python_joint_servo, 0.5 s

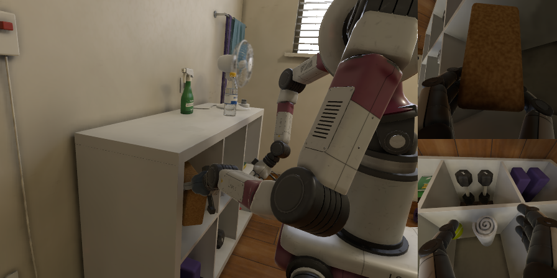R joints 82 45 32 93 149 -39 58, 476 -328 476, 55 15 -82, -13 99 8, 107, tips 0 -64 145, 23 62 147, 0 61 147, -23 61 147. L joints 28 27 131 94 -163 -23 -85, 577 33 587, 63 -56 -53, 70 71 8, 70, tips 0 48 145, 23 -40 146, 0 -40 147, -23 -40 147. Torso joints 120. Camera 209 826 997, 37 -90 -25, -92 -39 6
right.servo_j([1.438, 0.787, 0.560, 1.627, 2.597, -0.685, 1.004])
right.gripper.move(0.107)
right.move_thumb(0.000, -0.064, 0.145)
right.move_index(0.023, 0.062, 0.147)
right.move_middle(0.000, 0.061, 0.147)
right.move_ring(-0.023, 0.061, 0.147)
left.servo_j([0.489, 0.467, 2.280, 1.633, -2.844, -0.398, -1.492])
left.gripper.move(0.070)
left.move_thumb(0.000, 0.048, 0.145)
left.move_index(0.023, -0.040, 0.146)
left.move_middle(0.000, -0.040, 0.147)
left.move_ring(-0.023, -0.040, 0.147)
torso.move(0.120)

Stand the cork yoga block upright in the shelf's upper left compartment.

right.servo_j([1.432, 0.784, 0.561, 1.621, 2.595, -0.683, 1.008])
right.gripper.move(0.108)
right.move_middle(0.000, 0.062, 0.147)
right.move_ring(-0.023, 0.062, 0.146)
left.servo_j([0.569, 0.181, 2.389, 1.230, -2.811, -0.394, -1.583])
left.gripper.move(0.055)
left.move_thumb(0.000, 0.013, 0.138)
left.move_index(0.023, -0.021, 0.144)
left.move_middle(0.000, -0.020, 0.144)
left.move_ring(-0.023, -0.020, 0.144)
torso.move(0.121)
